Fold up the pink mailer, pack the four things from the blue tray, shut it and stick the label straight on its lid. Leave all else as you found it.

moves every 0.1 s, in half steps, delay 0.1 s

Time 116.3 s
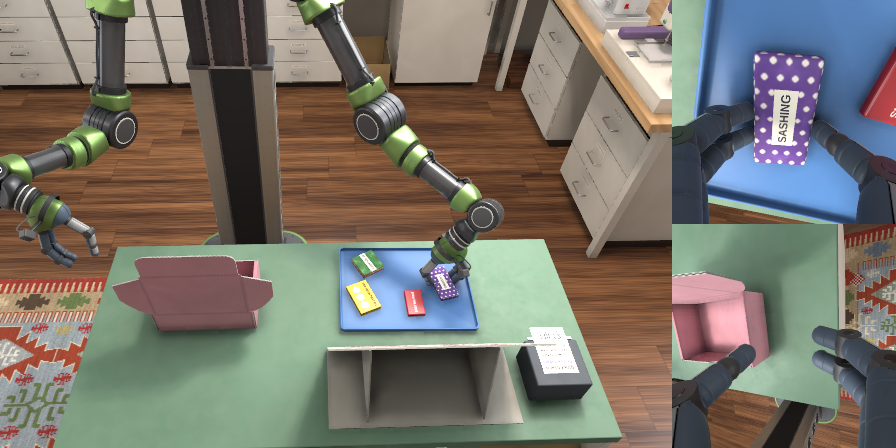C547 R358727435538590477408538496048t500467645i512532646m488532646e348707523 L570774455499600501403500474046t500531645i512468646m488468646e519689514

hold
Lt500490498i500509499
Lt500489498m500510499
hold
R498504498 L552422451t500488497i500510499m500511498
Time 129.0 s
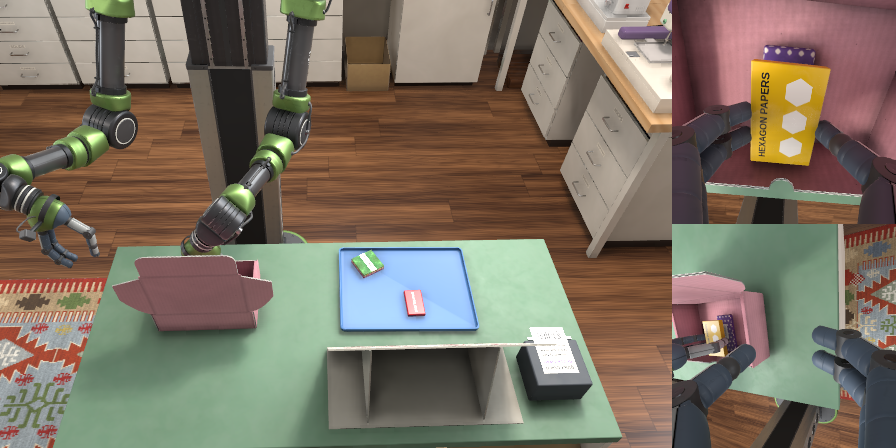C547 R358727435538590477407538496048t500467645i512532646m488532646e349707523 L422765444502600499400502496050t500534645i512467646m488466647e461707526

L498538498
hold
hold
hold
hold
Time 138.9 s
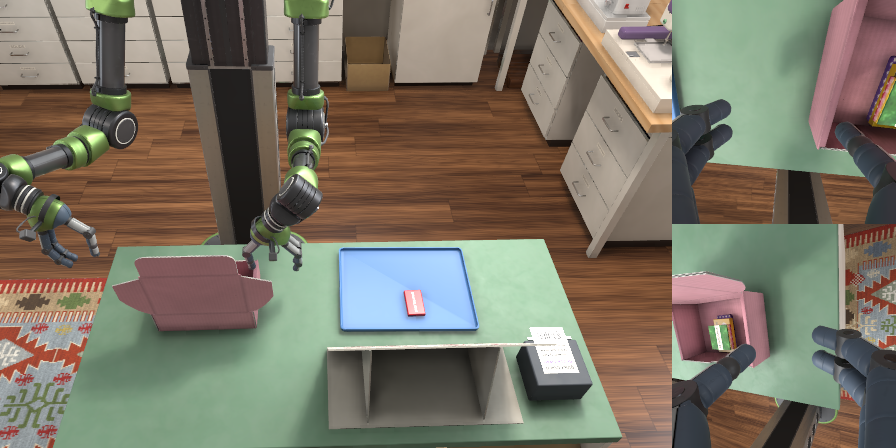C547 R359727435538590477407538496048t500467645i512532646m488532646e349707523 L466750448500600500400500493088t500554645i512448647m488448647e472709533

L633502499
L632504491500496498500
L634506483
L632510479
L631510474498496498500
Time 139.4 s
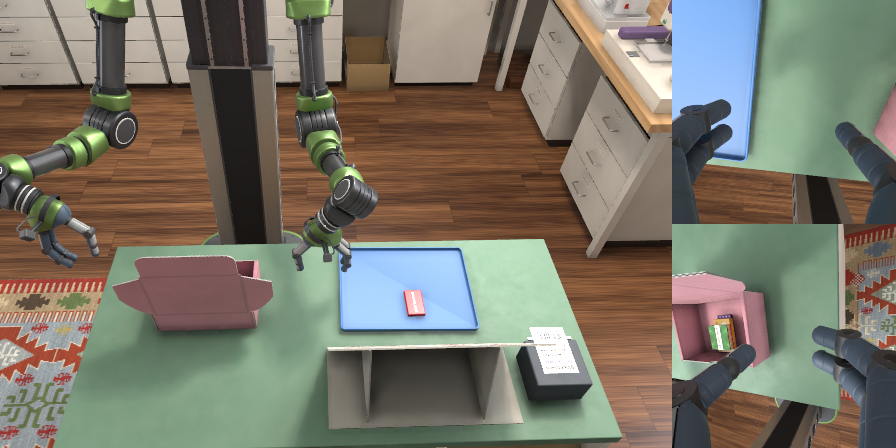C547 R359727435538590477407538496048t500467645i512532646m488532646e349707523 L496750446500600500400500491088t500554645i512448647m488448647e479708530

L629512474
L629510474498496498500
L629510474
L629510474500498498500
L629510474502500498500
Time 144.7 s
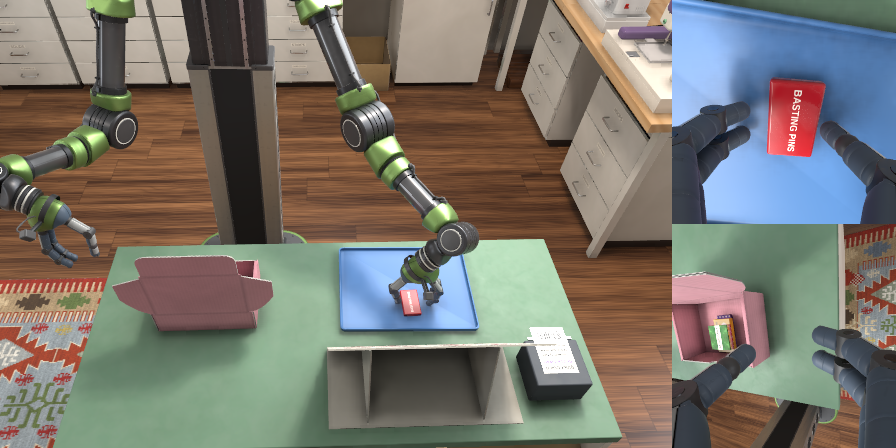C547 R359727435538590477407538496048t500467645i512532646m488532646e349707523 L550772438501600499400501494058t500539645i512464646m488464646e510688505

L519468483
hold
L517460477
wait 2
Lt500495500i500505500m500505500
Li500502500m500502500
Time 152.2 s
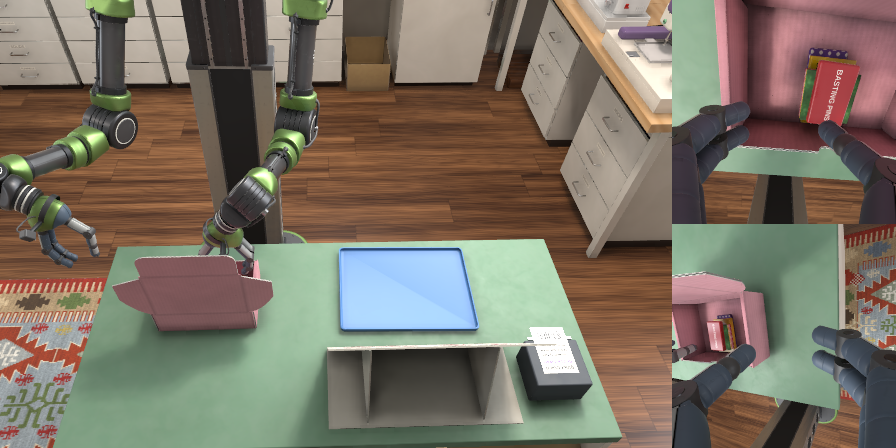C547 R359727435538590477407538496048t500467645i512532646m488532646e349707523 L436751446499600497400499495058t500539646i512463646m488462647e466709531

L584462510498502512500t500495500i500505501m500505500
L617452514497502518500t500498500i500501500m500501500
L625456516494502519500t500493499i500506499m500506499
L621458507492502519500t500498500i500502500m500503500
L617456496490502520500t500493498i500505499m500505499
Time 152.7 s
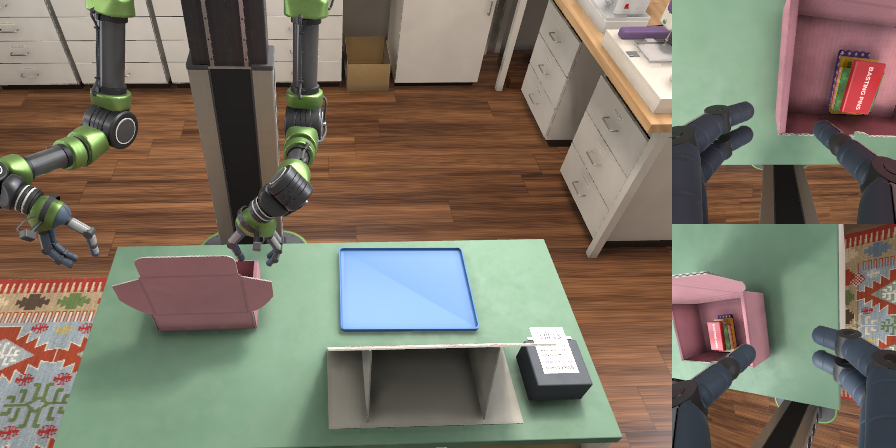C547 R359727435538590477407538496048t500467645i512532646m488532646e349707523 L455743448488599494401488497048t500533645i512468646m488467646e471710535

L612448481488502522500t500501500i500499500m500500501
L610444470487502526500i500499500m500499500
L607440462485502528500
L599442460485500528500
L569458470488500520500
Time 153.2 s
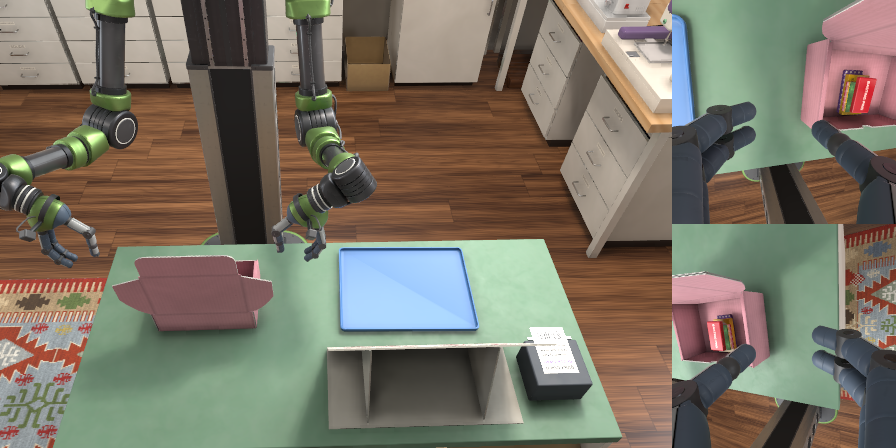C547 R358727435538590477407538496048t500467645i512532646m488532646e349707523 L479731443469594484405469500047t500533645i512468646m488468647e479709532

L533478486
L505494497500500502500
hold
hold
R514500480491492502500 L480500478491510496500
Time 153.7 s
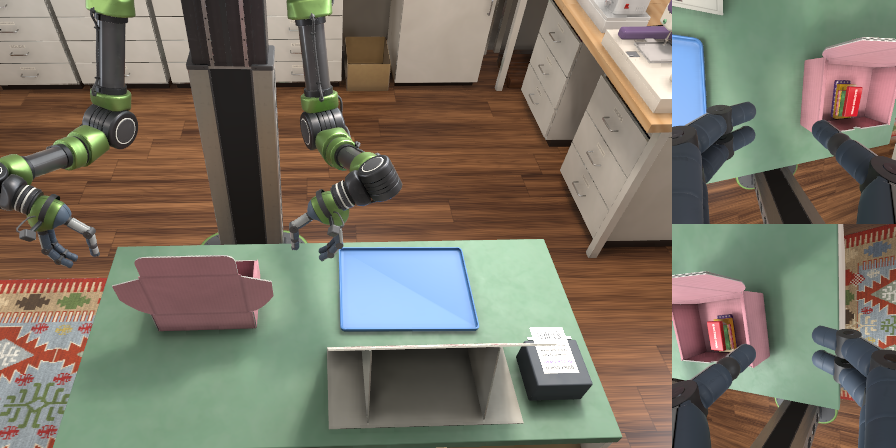C547 R358727435538590477407538496048t500467645i512532646m488532646e349707523 L486727441463591481407462501047t500533645i512468646m488468646e484707527

R534496460481482504500 L465494459483520495500
R549492444475474505500 L452490442474528495500
R552492441472470507500 L447490437473530495500
R550492440474470507500 L447490437473530495500
R551494445474468509500 L446490441473530493500
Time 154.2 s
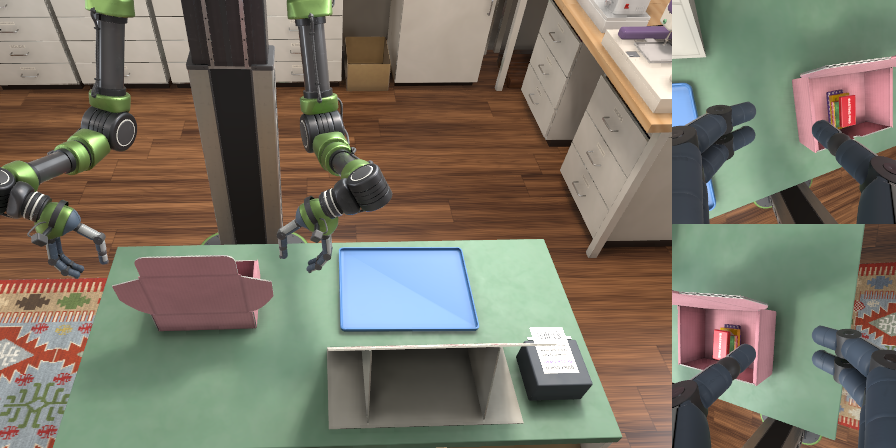C547 R367725426539587470408533477048t500467645i512532646m488532646e349705518 L479725431462589474408467521047t500533645i512468646m488468646e483705522

R554500453474468509500 L444494451473530493500
R560506463473468511500 L438504462473530493500
R564516476477466512500 L432516475475530491500
R566524486482466511500 L428524482480530490500
R561534491490472508500 L431532489489528492500
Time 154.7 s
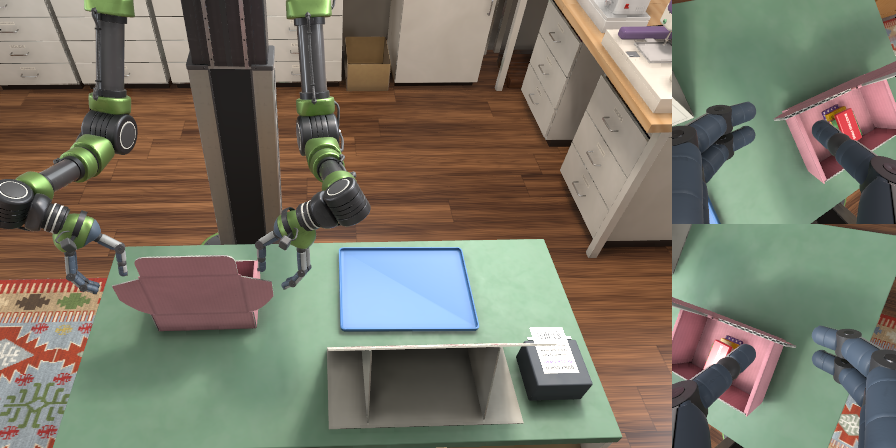C547 R380725417540584464415519451048t500467645i512532646m488532646e352703512 L467725421460585466414479547047t500533645i512468646m488468646e481702514

R554540492499482506500 L439536490501522494500
R538532493512494500500 L455530491517510497500
R524520492525504497500 L471518492526498501500
R511506494534512494500 L485506495529484506500
R505502497538516493500 L490500500529472508500
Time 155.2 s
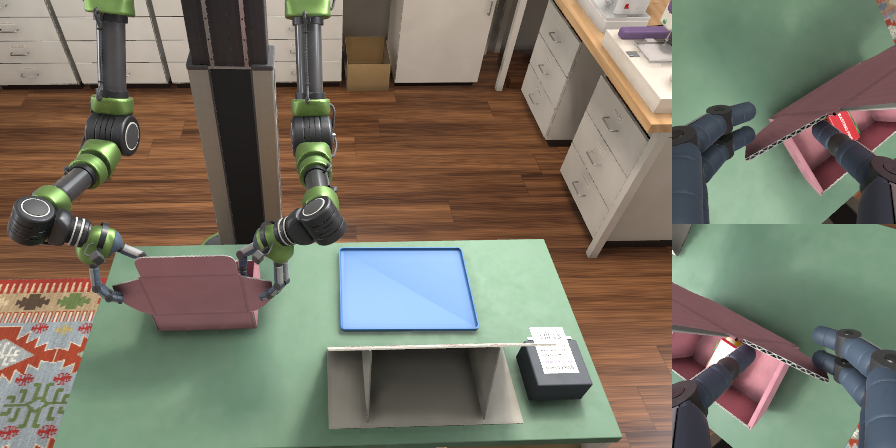C547 R390731416542586472419521445048t500467645i512532646m488532646e356701508 L457731419459588475419477554047t500533645i512468646m488468646e477699509

R500498502536522493500 L493498505527464507500
R497498507532528494500 L494498509525462507500
R496500509525536495500 L496498511523460506500
R498500512522540494500 L495498513521458506500
R500500512520542494500 L493498515519456508500
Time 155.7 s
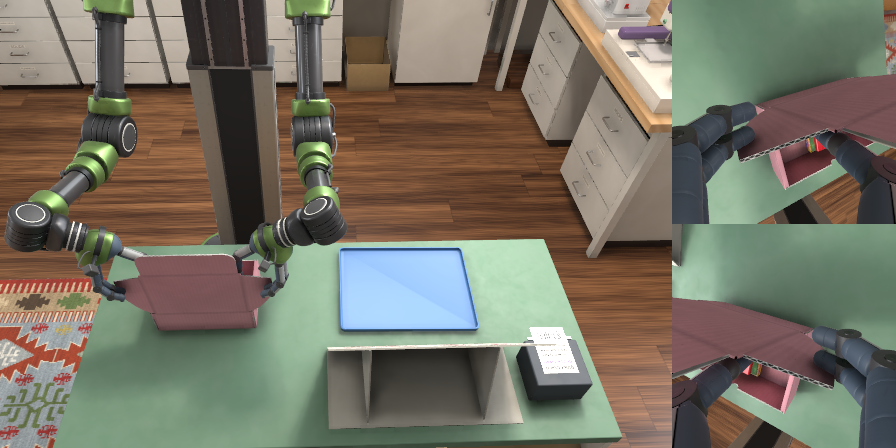C547 R391731417542590485412536469049t500467645i512532646m488533647e355700504 L456730420459589482410464525048t500533645i512468646m488467646e477700510

R501500515518544493500 L491500515517456507500m500501500
R506500513514544492500m500498500 L489500516513456509500m500502500
R509502516512546492500 L485500515513456509500
R513502515510546492500 L479500516511454508500m500503500
R517504516507544493500m500495499 L475502515509456508500m500504500
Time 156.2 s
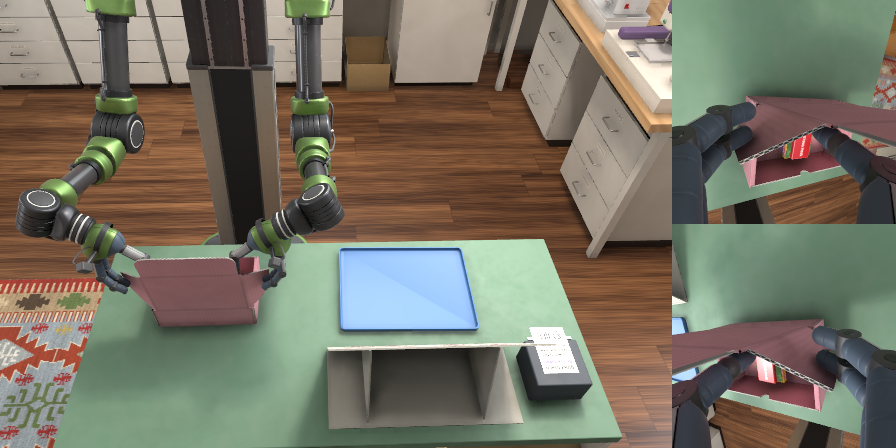C547 R392730420541590482409542502049t500467645i512532646m488535647e357704514 L455730423460589479410458491048t500533645i512468646m488465647e476705519

R514504511505532495500 L477502512505468505500m500505500
Rt500499501m500493499 Lm500506500
Lm500507499
Rm500492499
Lm500508499
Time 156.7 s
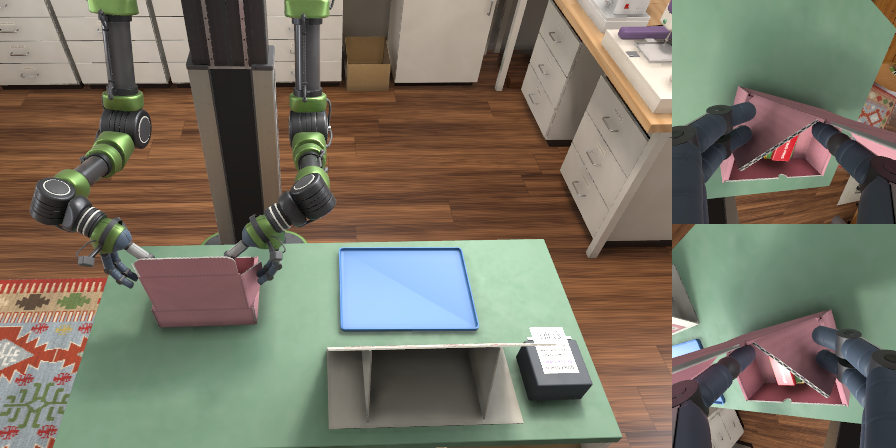C547 R394730422540589478412544519050t500467646i512532646m488535647e358707522 L452730424462589475414456474048t500533645i512468646m488465647e474707526

Rt500500499m500492499
Lm500508499
R498504502500498500500t500506500i500495500m500498500 Lt500495500i500505500m500502499
R498506502500492502500t500505500m500499500 L493504503500508498500m500501500
R499506504502486502500t500505500i500495500m500501500 L493504505501514496500t500495500m500500499
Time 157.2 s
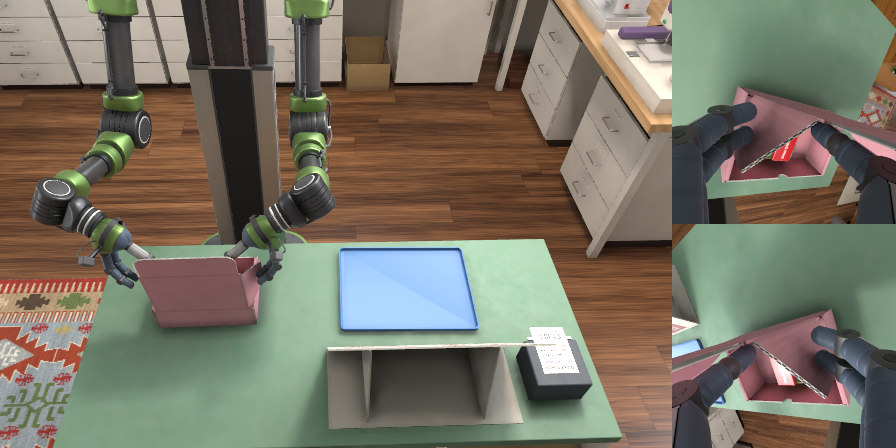C547 R395730422540589478412544519046t500469646i512530646m488534647e358707522 L452730424462589475414456474045t500531645i512470646m488466647e474707527

R499508504501482504500t500505500i500495500m500499500 L493506505501518496500t500495500i500504500m500501500
R499508506501482504500t500505500i500495500m500499500 L495506505501518496500t500495500i500504500m500501500
R499508504501482504500t500505500i500495500m500499500 L495506505501518496500t500495500i500504500m500501500
R499508506501482504500t500505500i500495500 L495506505501518496500t500495500i500504500
R499508506501482504500t500505500i500495500m500499500 L495506507501518496500t500495500i500504500m500501500
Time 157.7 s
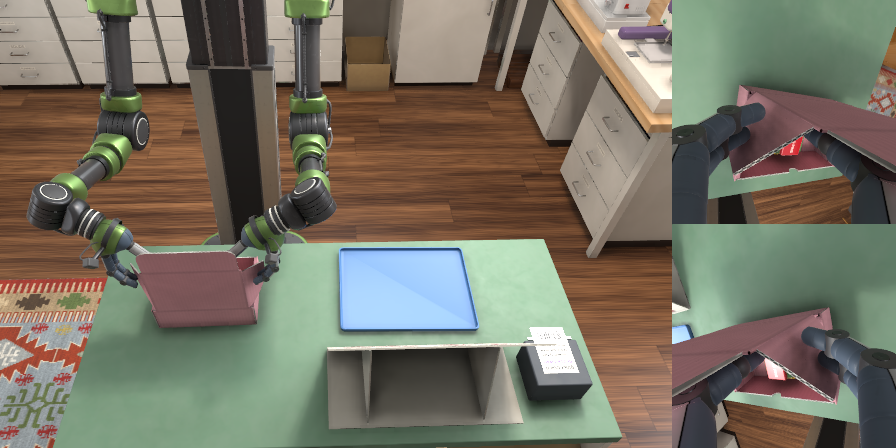C547 R395731423540590483409541508036t500477645i512522646m488537647e358706519 L452730425461590480410458486036t500523645i512476646m488463647e475706523

R499506506499482504500t500505500i500495500m500499500 L493506507501516496500t500495500i500504500m500501500
R499506504500482502500t500505500i500495500 L493504505501516496500t500495500i500504500
R499506504502482502500t500505500i500495500m500499500 L493506505501518494500t500495500i500504500
R499506506501482504500t500505500i500495500m500499500 L495506505501518494500t500495500i500504500m500501500
R499506506501482504500t500505500i500495500 L495506507501518496500t500495500i500504500
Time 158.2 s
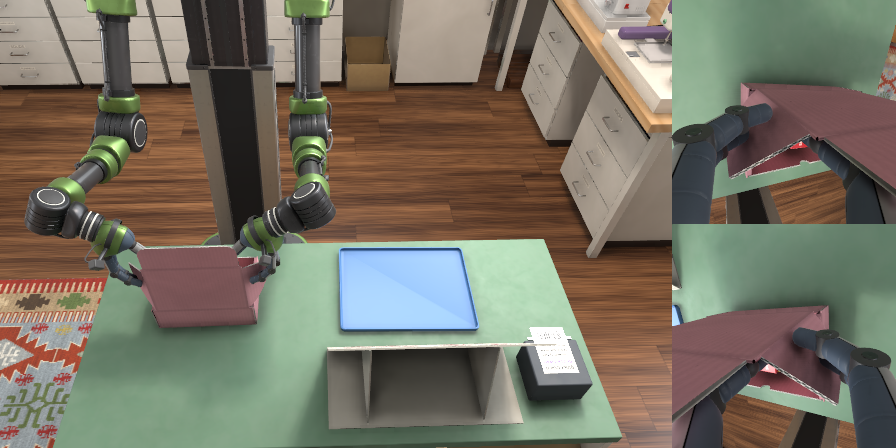C547 R395731424539591488408539496025t500485645i512515646m488538647e358705515 L451731426462591485408461497026t500516645i512482646m488462647e475705520

R499506506501482504500t500505500i500495500m500499500 L495504507501518496500t500495500i500504500
R499506506501482504500t500505500i500501500 L495504507501518496500t500495500i500504500
R499508506501482504500t500505500i500501500 L495504505501518496500t500495500i500504500m500501500
R499506504500484502500t500505500 L495506505501516496500t500495500i500504500m500501500
R497506504500490502500t500502499i500495499m500497500 Lt500496500i500504500
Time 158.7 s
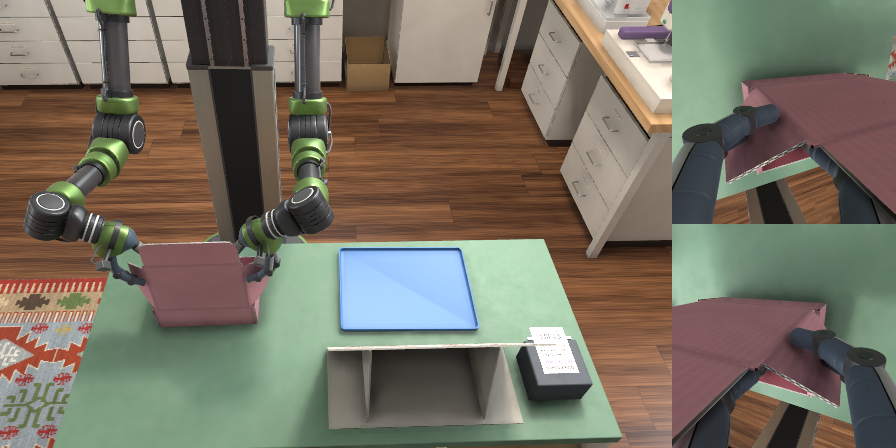C547 R396732426537592494408536484017t500492646i512514647m488538647e358703512 L451732428462592490407463510016t500509646i512488646m488462647e475704516

R498504502t500506496i500491497m500492499 Lt500499500i500501500
Rt500510493i500487495m500488498 Lt500495497i500503498m500505499
Rt500511494i500488495m500488498 Lt500491495i500507497m500509499
Rt500510495i500487495m500489498 Lt500488493i500510495m500512498
Rm500492499 L496502501i500510496m500511498
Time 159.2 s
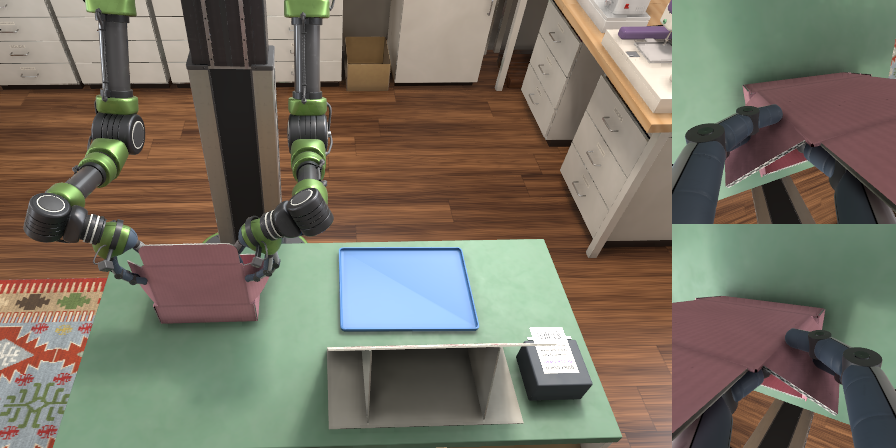C547 R396732426537593495409535481006t500497642i512510646m488531646e358703511 L451732428463593492407464513008t500503643i512490646m488465646e474703515

Lt500490495i500510496
Rt500510495i500487495 Lt500490495i500511496m500509499
hold
Lt500490495i500512495
Lt500489495
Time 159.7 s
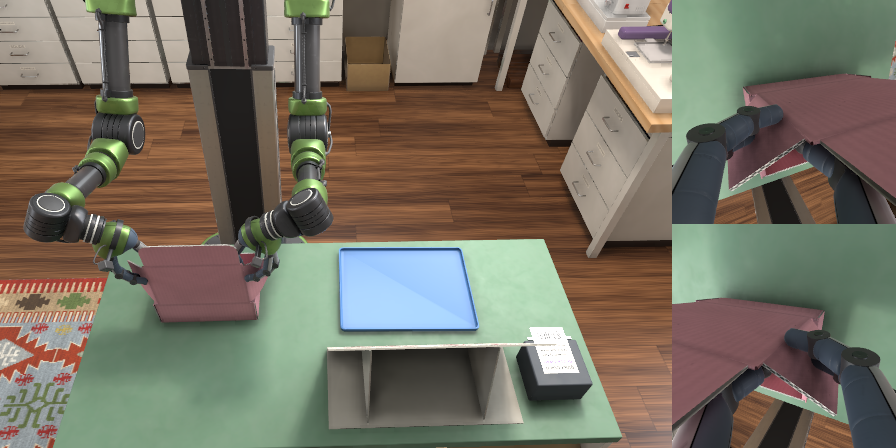C547 R396732426537593494408535481005t500498642i512509646m488531646e358703511 L450732428463593491407464513005t500502643i512491646m488468646e474703515

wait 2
R502504502500514498500 L489502502500484500500
R507504503500526498500 L483502503500470502500
R512506512496536497500 L478504510496460501500i500514495m500509499
R514508521489536496500 L476508520489460502500
R511514537478528496500t500508497i500485494m500492499 L479514537479468504500i500517493
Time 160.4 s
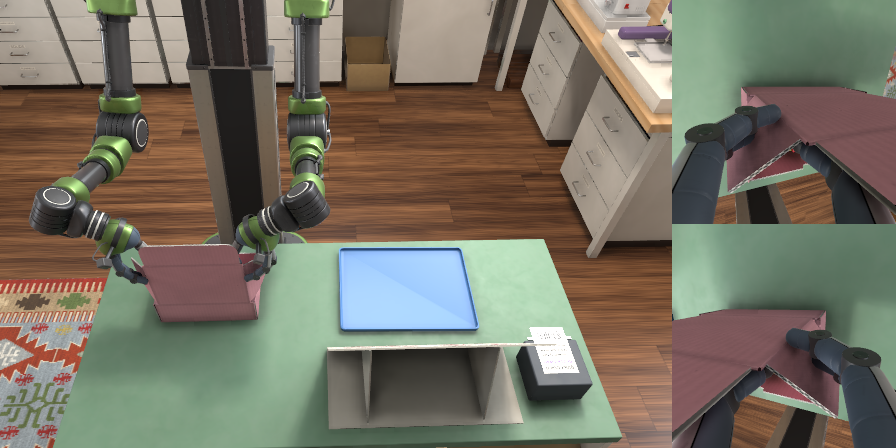C547 R397732426536593488407535494005t500499642i512511647m488531646e359705515 L449732428465592484407464498004t500500643i512489646m488467646e474705520

R509520551469518494500 L480520551469480504500t500493496i500515494m500511498
R506528562462508495500t500507496i500485494m500490498 L482526564461492503500t500491495
R505534568458502496500 L483534568459498502500
R503542568458500496500 L483540568459500502500
R502546565458498496500 L483544566459500502500
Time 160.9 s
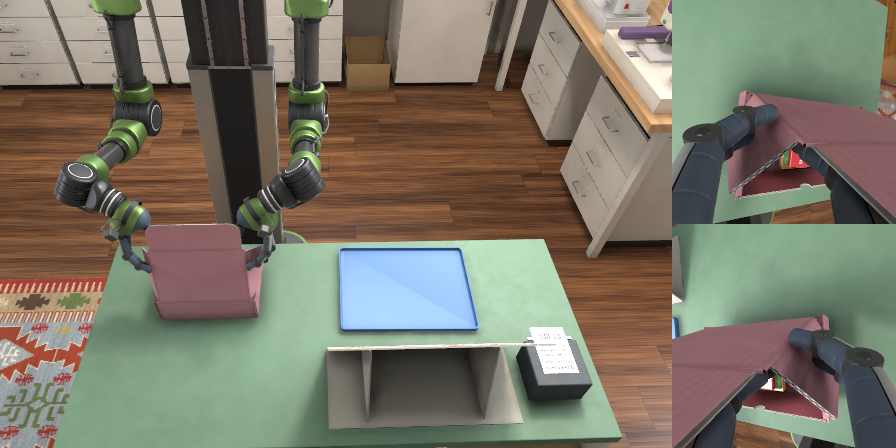C547 R397734435535586462407536495003t500502641i512512647m488531646e361711539 L448734437468585458407463496004t500498642i512487647m488468646e473711545

R502550564460498496500 L482548564461500501500
R502556562462498497500 L482554562461500501500
R502564555464498497500 L481562557461502501500
R502574553464498497500 L480570553461504501500
R503582549464498497500 L479574547463504501500
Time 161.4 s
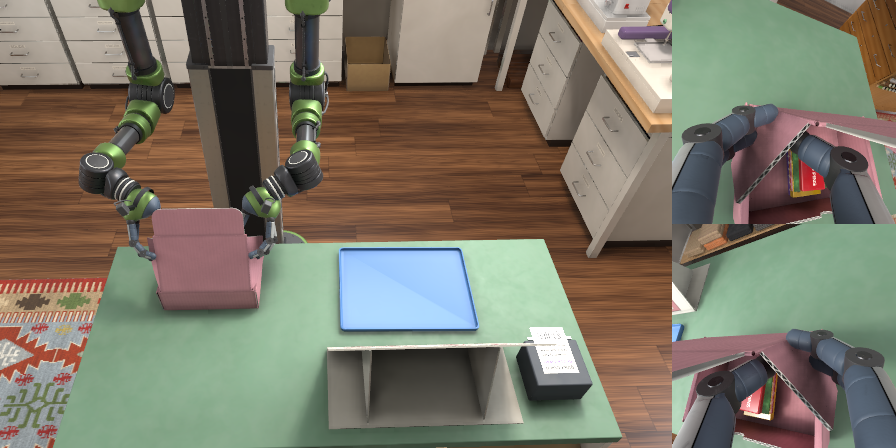C547 R396738447536564432407532481001t500501641i512510645m488528645e364711564 L448739449470563429407466509001t500497641i512487646m488470645e472711571

R505586546464496497500 L478576543463504503500i500516495
R505586540464496497500t500506497i500485496 L479576537463502503500t500494497
R506578532466496496500 L479574533465502503500
R506564523478498496500 L479560524477502502500
L481542517489504502500i500520493
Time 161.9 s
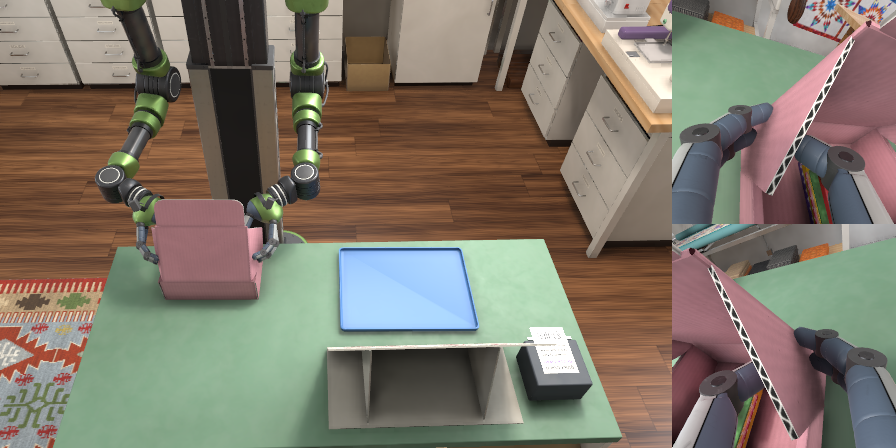C547 R396748453537539415408526471001t500505639i512516648m488528645e367709575 L448748455470538412406472520000t500494640i512483648m488470645e472708582

Lt500497498
hold
hold
R502514502504498499500t500502499i500484495m500495500 L487512504504502501500t500498499i500516495m500505500
R498500498502500500500t500501500i500494499m500498500 L492498498502500500500t500499500i500506499m500502500
R496492497508500500500t500499500i500501500m500501500 L494490497508500502500t500501500i500499500m500499500
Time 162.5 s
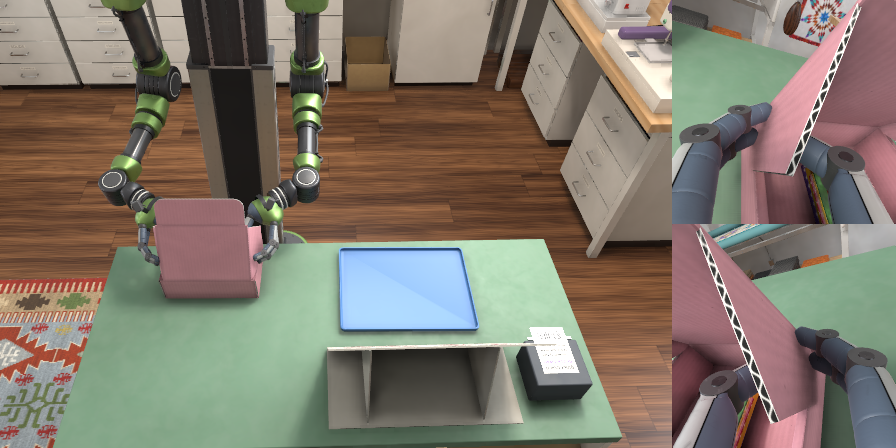C547 R396749453536535414408525471001t500505639i512517648m488528645e367709576 L448749455470534411406473521000t500494640i512482648m488471645e472708583

R494486497517502497500t500498500i500502500m500502500 L494484497518500503500t500502500i500498500m500498500
R493478497530502493500t500497500i500503500m500503500 L495476495529500506500t500503500i500497500m500497500
R492472498538504491500t500495500i500503499m500503500 L497472495539498508500t500504500i500497499m500497500
R491464496549506491500t500476504i500511498m500512501 L498464491548498507500t500524504i500491498m500488501
R489460494555508490500t500469505i500513498m500519500 L500460490555496509500t500532504i500487497m500480500
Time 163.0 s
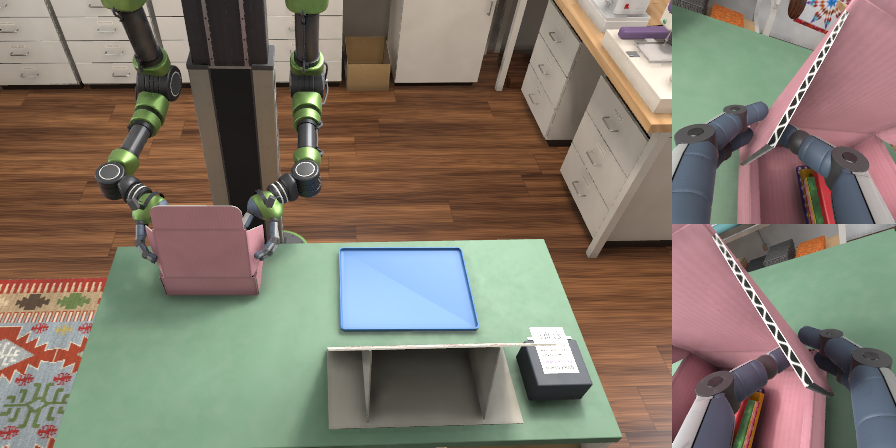C547 R396745453536546419408530477009t500501640i512521649m488534646e367709577 L448745455469545416407467517008t500498640i512478649m488465646e472708583

R488458490559508489500t500474504i500510499m500519500 L501456486561496510500t500528504i500491499m500480500
R487460485561508487500t500482502m500507500 L503458484563496510500t500516501m500486499
R487464483559508489500t500488501m500499500 L502462480561496510500t500508501m500499500
R487468481557508489500t500495501i500499500m500490501 L502466478559496509500m500505500
R487472481552508492500t500507499i500495499m500496501 L500470478553496510500i500501499m500502500
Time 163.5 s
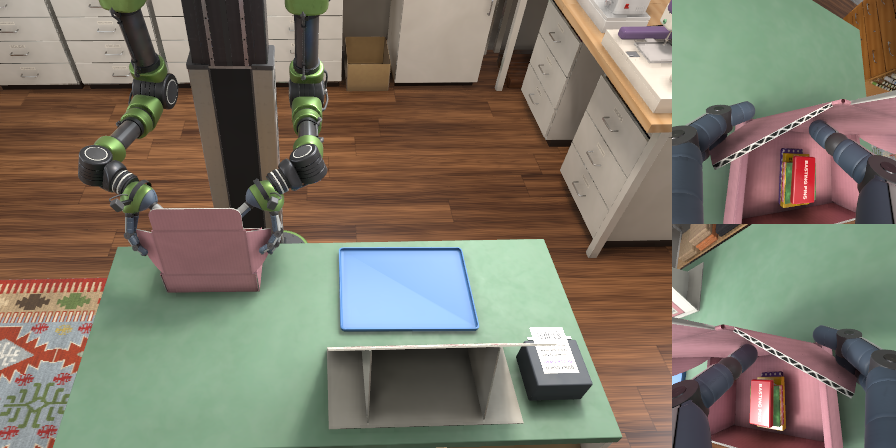C547 R394736452537573442410543497058t500467645i512533647m488551646e365711568 L450736453466573440410457499058t500531645i512467647m488444646e472711572

R489476484546506493500t500519496i500488497m500490500 L500474480545498509500t500487497i500510498m500509501
R490482486538506495500t500527491i500481495m500483499 L499482485537498507500t500476492i500518495m500518500
R492490490529504495500t500522492i500484496m500482499 L498486487528498503500t500471489i500522494m500524500
R493496495t500512497i500488498m500485498 L497494493518498501500t500486495i500512497m500515500
Rt500502502i500496501m500493499 Lt500493500i500508500m500511499
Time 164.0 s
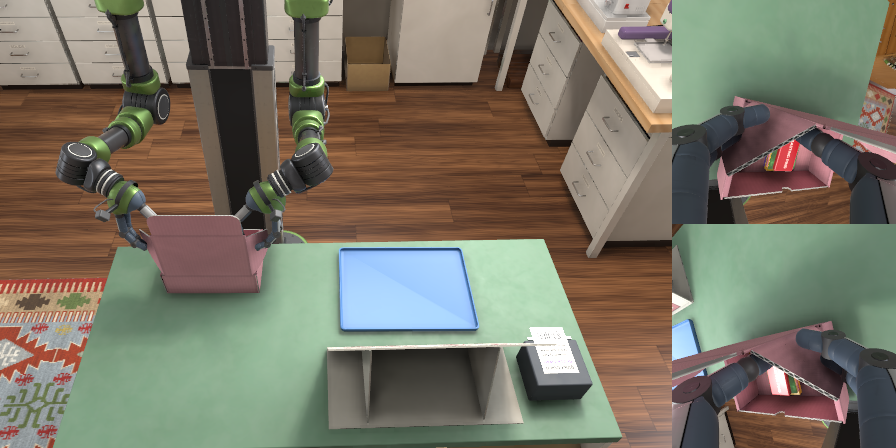C547 R393731449538585465412546515025t500487640i512518643m488539647e363712553 L450731449462585464413454484030t500515641i512480644m488456647e472712555

Rt500500503i500500502m500496499 Lt500499503i500501502m500506499
Rt500499502i500502502m500499500 Lt500501503i500499503m500503499
Rt500499502i500502502 Lt500501502m500501499
Rm500501500 Lt500501502
Rt500499501i500501501 Li500499501m500499500
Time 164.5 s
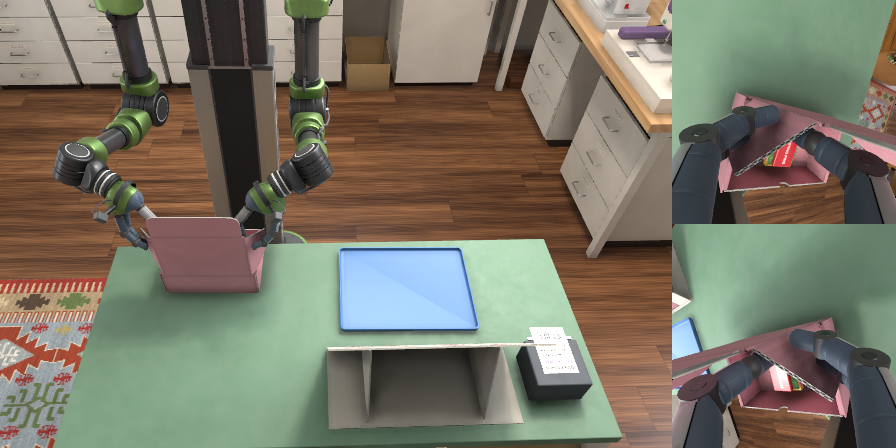C547 R393730448539587468413546517019t500488643i512513645m488534646e362712552 L451730449461587468413454481017t500510642i512488645m488464646e473712553

R494506501t500499501 L492504500t500501501
R492508500502500498500i500501500
Rt500498501 L492504500t500502501i500499501m500501500
Ri500501501 Lm500501500
Lt500502501
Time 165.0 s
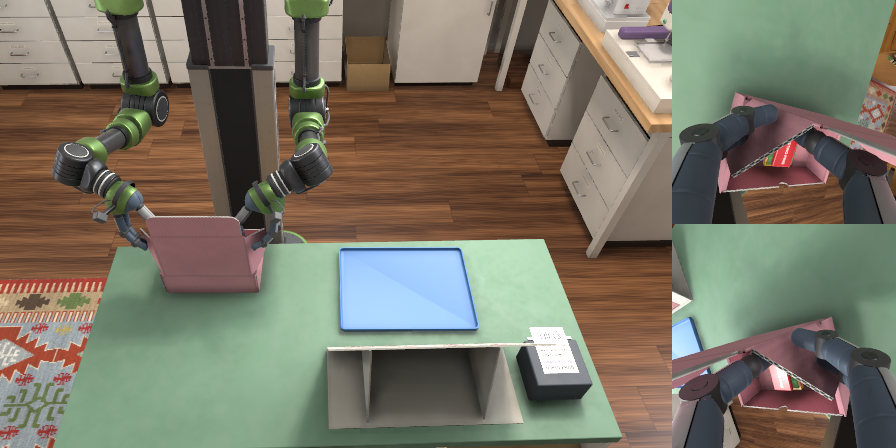C547 R393730449540586469413546517021t500487644i512515646m488535646e362712552 L450730449461587468413454481020t500512644i512486646m488462646e473712553

hold
Rt500498501
R496506499502500502500t500499500 L494504501t500503501i500498500
R498506502502498502500t500501500 L491504502502502498500t500508501i500494500m500505500
R501506504504496503500t500499500i500502500m500502500 L489504504502504498500t500514500i500488500m500509500
R505506507505494505500t500497500i500503500m500503500 L487504506505508497500t500514500i500488500m500509500
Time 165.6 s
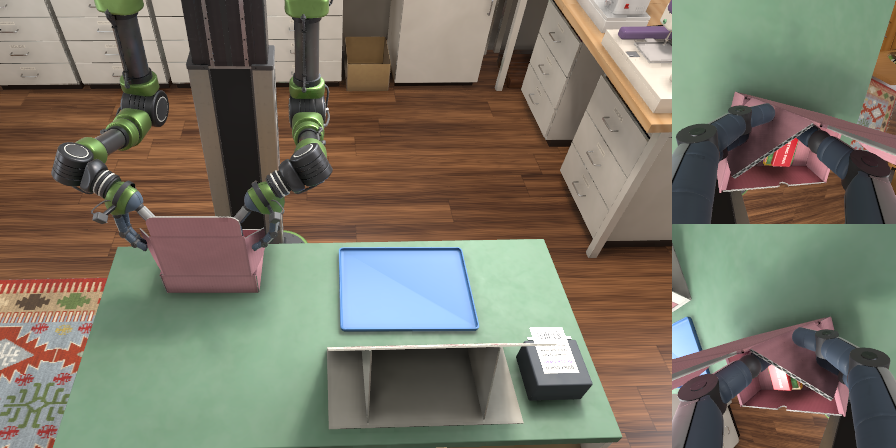C547 R393730449539587469413545517022t500487644i512516647m488536646e362712551 L450731449462587469413455481027t500517645i512482646m488463646e473712553

R507506507507492505500t500495500i500505500m500504500 L484506507505510495500t500511500m500510500
R510508510507488505500t500487501i500510500m500506500 L482506511507510493500t500505500m500510500
R512508510507488505500t500484501i500510500m500505500 L479506512508512491500t500501500m500510499
R514508511509486508500t500485501i500507500 L475506512508512491500m500509499
R517508509509486508500t500489501m500501501 L474506509508514491500m500509498
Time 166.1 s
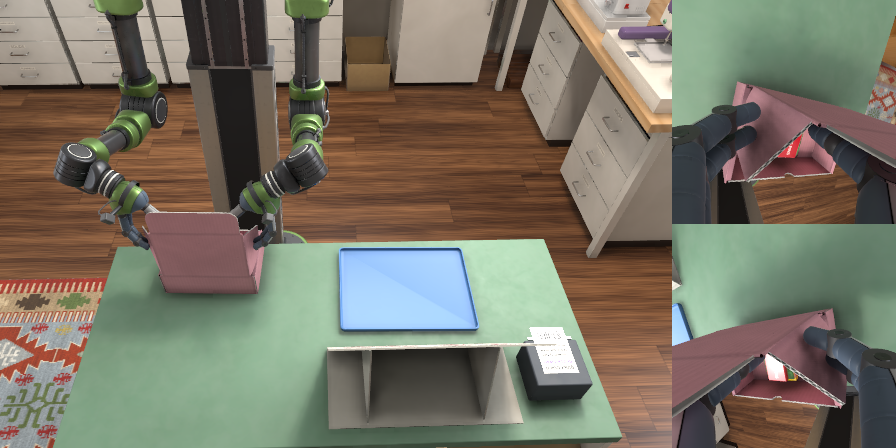C547 R396731451537589476410541512045t500473645i512526647m488544646e362712550 L447731451463589475410459486041t500530645i512472646m488470647e473712551

R517508507509486508500t500505499i500495499m500495500 L474506507509514494500
R517508505507488505500t500519496i500486497m500485500 L475506505509512494500
R515508505507488505500t500529491i500478494m500477498 L475506503507510493500m500508498
R512506502506490503500t500526489i500477492m500476496 L479504502505508495500
R508504502504494503500t500486504i500507501m500490500 Li500505500
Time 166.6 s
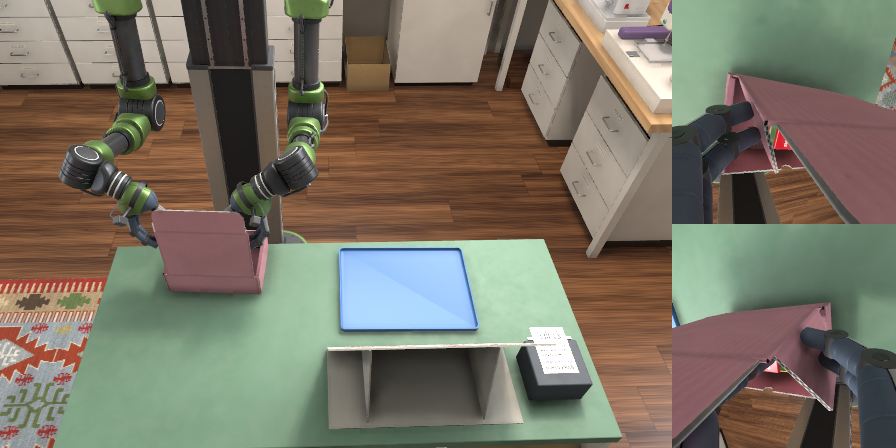C547 R399732452534593484407535506020t500490640i512520645m488533646e362712546 L443732453466592483407464492042t500529645i512466647m488475646e472712546

Ri500512503m500497502 L489504502i500510499
Ri500517503 Li500510499m500497501
Ri500506501 Li500508499m500495501
Rm500496500 Li500509499m500495501
Ri500498500
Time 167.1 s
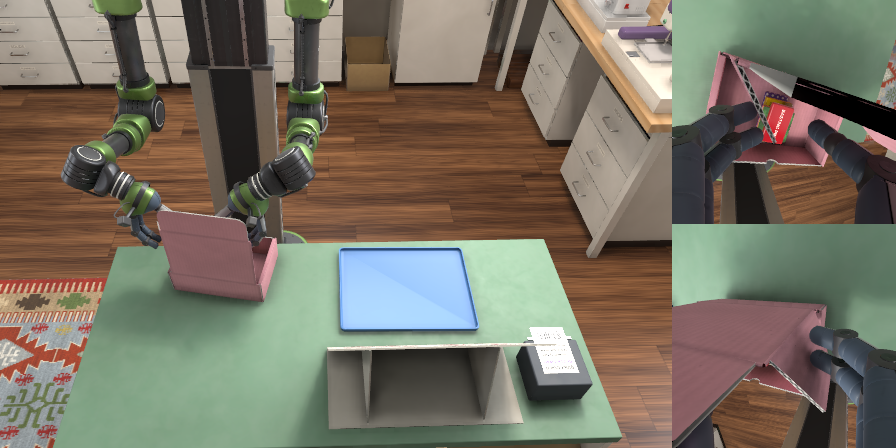C547 R401732453534593485406535504041t500472645i512530647m488530647e362712545 L442732453466593484407465493040t500529645i512470647m488474646e472712545

Li500508498
Rm500496499
hold
Rm500496499
R494504499m500496499 L500502502500502498500
R492504498498500500500 L504502503498506498500i500504499
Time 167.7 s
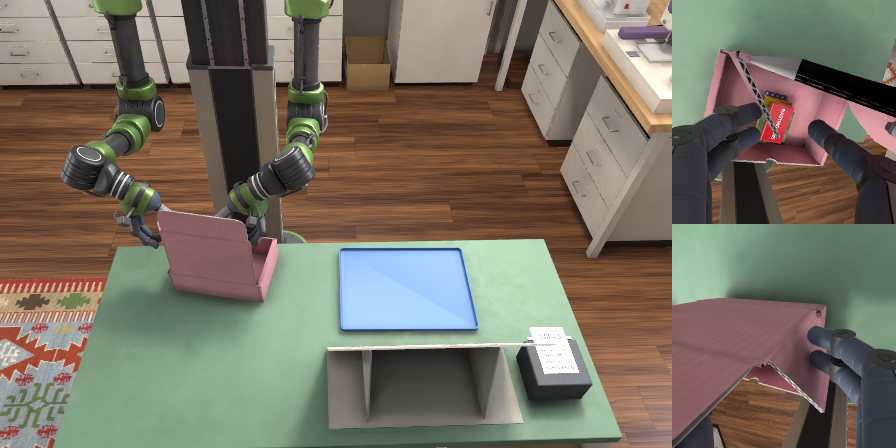C547 R401732453534593485406535504040t500471645i512528647m488529647e362712545 L442732453466593484407465493039t500529645i512473646m488473646e472712545

R491504496496500499500m500496499 L511504504498510498500
R489502496494500499500m500496499 L517504505496512497500
R489502494494500499500 L523504506496516497500i500503499
R487502493492500498500 L526502505496518497500i500502500
R487502493492500498500 L527502499494518497500i500501500
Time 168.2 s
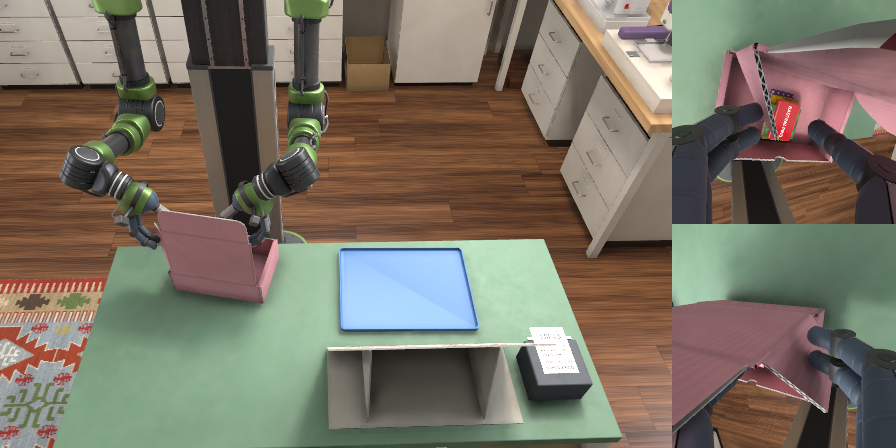C547 R400732452534592482407535503039t500471645i512528647m488528647e362712545 L445733454466593485406466501038t500529645i512475646m488473646e472712545

R485502491492500498500 L527502495494518497500
R483500493494500499500 L527502487496514497500i500500501
R477498494 L528500479498510498500
R472496497496500501500m500499500 L524498472i500499500
R473494501492500500500m500501500 L515496472498504498500i500499500
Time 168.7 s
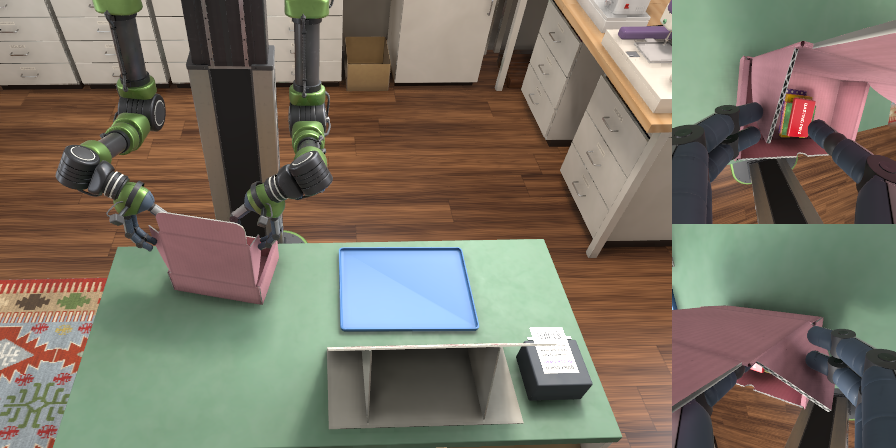C547 R398731450536591478407537501039t500471646i512528647m488526646e362712546 L451733453466593486406467512038t500529645i512474647m488473646e473711541

R479496504490500500500m500502500 L505498476498506498500i500498500
R485498505490500498500 L499498485498508498500
R489500504 L496500491498508498500
L497502495498506498500
L496502499
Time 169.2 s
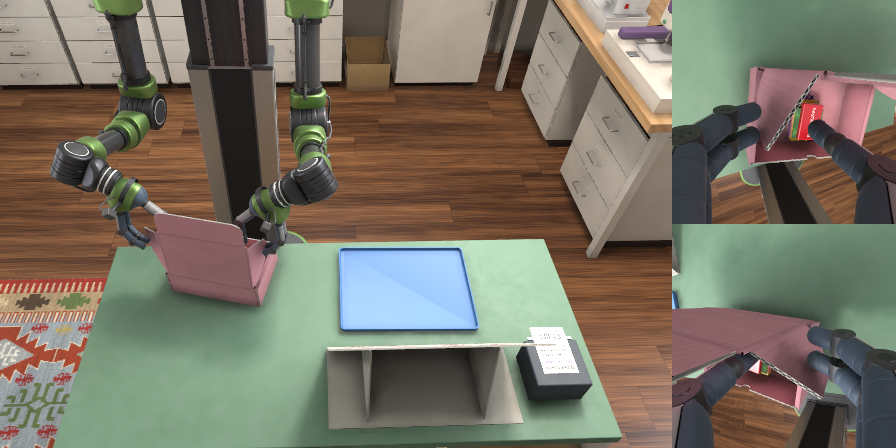C547 R394729451536589472407537499039t500471646i512528647m488527646e362712548 L454732448466593486407468517039t500529645i512473647m488472646e474710535

hold
L496502501
hold
hold
hold
R494504499 L498500500
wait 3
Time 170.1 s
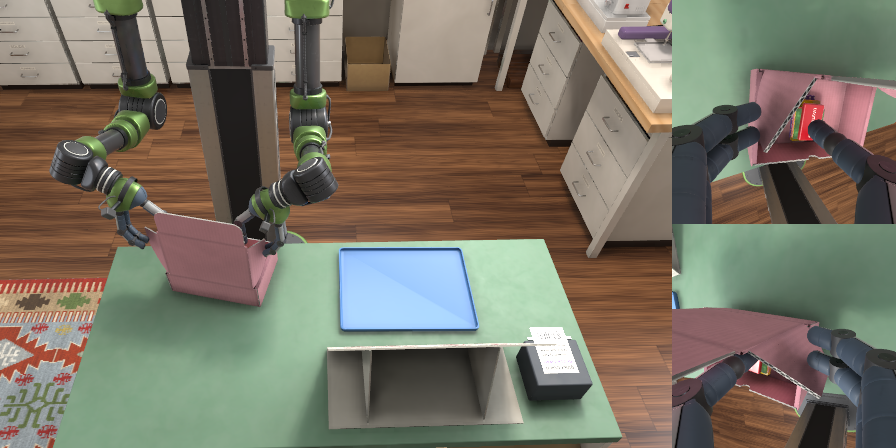C547 R394729451536589472407538499040t500471646i512528647m488527646e362712548 L455732448466593486407469519040t500529645i512472647m488472646e474710534

L495502495500504500500t500496500i500505500m500504500
L492502490498508500500t500495500m500505500
L490504486496510499500i500505500
L491504484496510499500t500495500i500505500m500505500
L492502488496508499500t500496500i500505500m500505500
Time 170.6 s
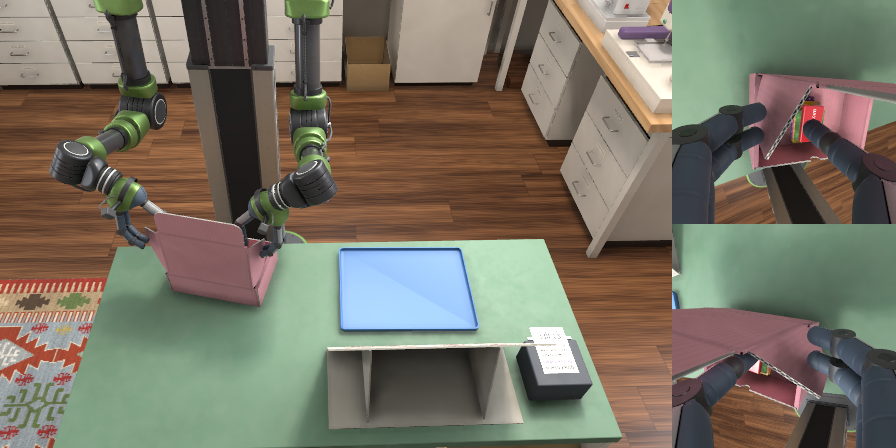C547 R394729451536589472407538499040t500471646i512528647m488527646e362712548 L454732446466593486408469523030t500525645i512477647m488476647e474709533

Lt500496500i500505500m500505500
Lt500496500i500505500m500499500
Lt500496500i500505500m500499500
Lt500496500i500505500
Lt500496500i500505500
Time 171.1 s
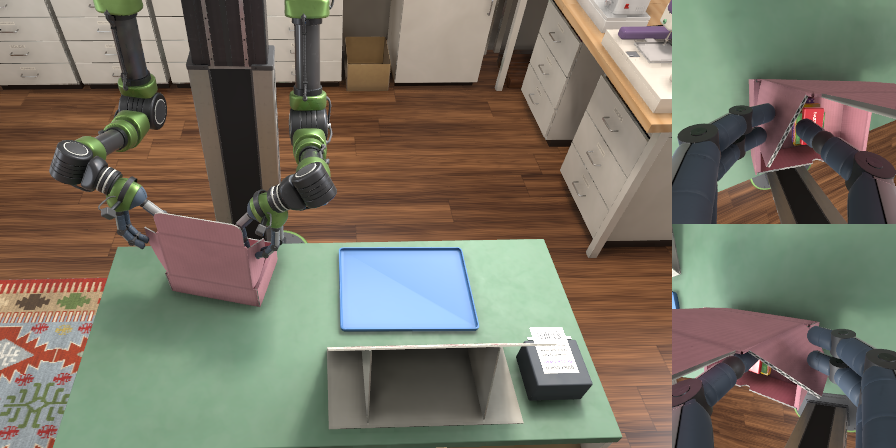C547 R394729451536589472407538499040t500471646i512528647m488527646e362712548 L454732445465593486408470526020t500519645i512484647m488478647e474709531

Lt500496500i500503500
Lt500496500i500500499
Lt500496500
Lt500496501
Lt500496500
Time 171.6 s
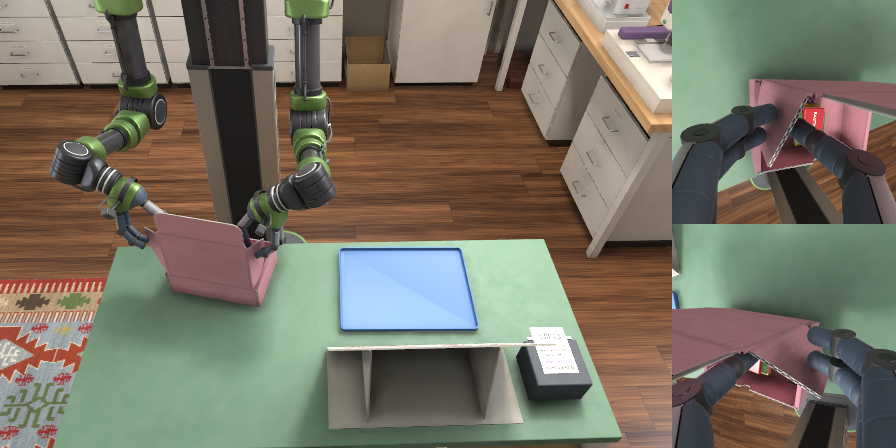C547 R394729451536589472407538499040t500471646i512528647m488527646e362712548 L454732445465593486408470526013t500512645i512486646m488478647e474709531

Lt500495500
Lt500498499i500501500m500502500
Lt500494497i500505498m500506498
Lt500489495i500510497m500511497
Lt500486493i500512496m500513496
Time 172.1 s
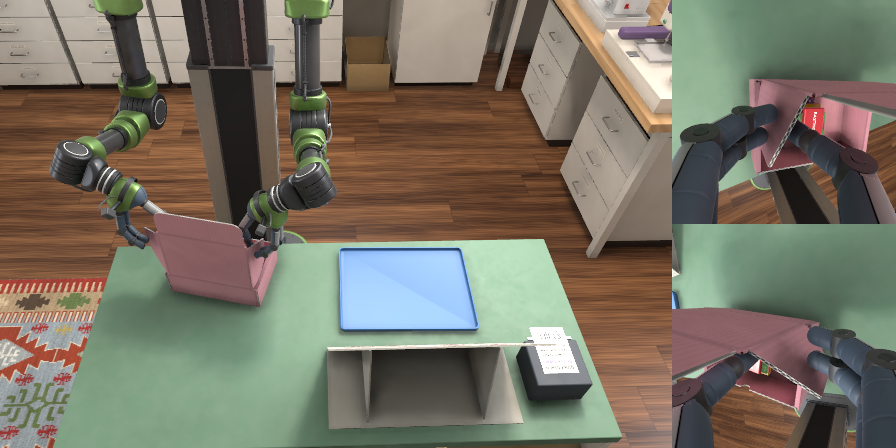C547 R394729451536589472407538499040t500471646i512528647m488527646e362712548 L454732445465593486408470526004t500505644i512487646m488481646e474709531

Lt500490494i500510496m500510497
Lt500489495i500510496m500510497
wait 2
Lt500489494i500511496
R494504501500502500500
R493502505500510498500
R491502504503518496500 L498502500502498498500
R494504501505520497500 L498502500502494500500
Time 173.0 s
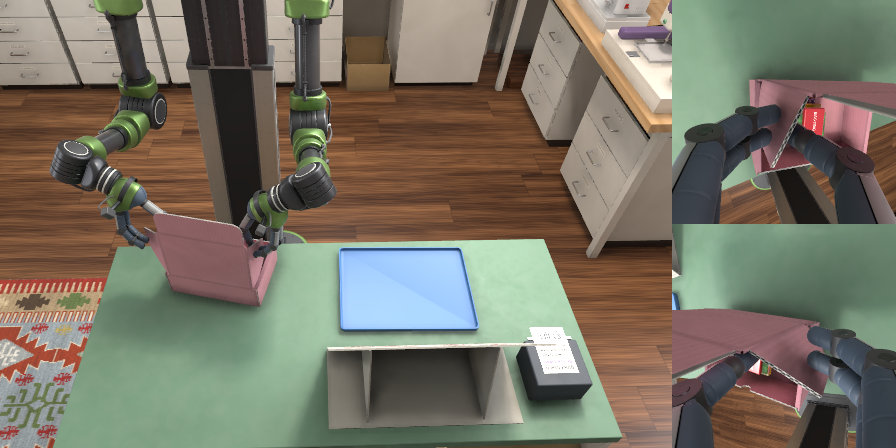C547 R394729451536589471407538500040t500471646i512528647m488527646e362712549 L454732445465593486408470526000t500503643i512489646m488483646e474709531

R497504493505518495500 L498502498502490500500
R501504486505518493500 L497502495500484500500
R504504480506520491500m500501501 L497502493500480500500
R506504477506520491500 L497502493500476500500
R509504475508518491500 L497502493500472500500
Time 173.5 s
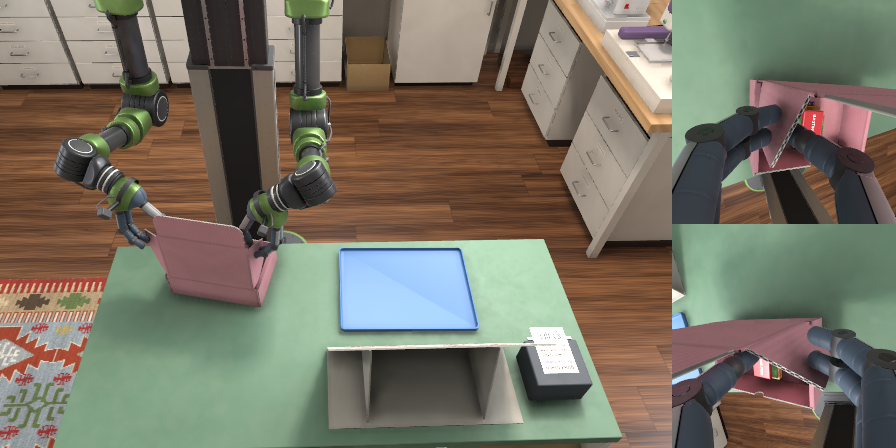C547 R394729450536588469410541514040t500471646i512528647m488527646e362712552 L454732444466593484407470520000t500503643i512490646m488483646e474709533

R511504474507516493500 L496502491500470502500
R514504472509516496500t500499500 L496502491500470502500
R514506470509514496500m500499499 L496502489500470502500
R516504468509512498500 L496502489500470500500
R516504468508508500500t500498500 L494502491500472500500
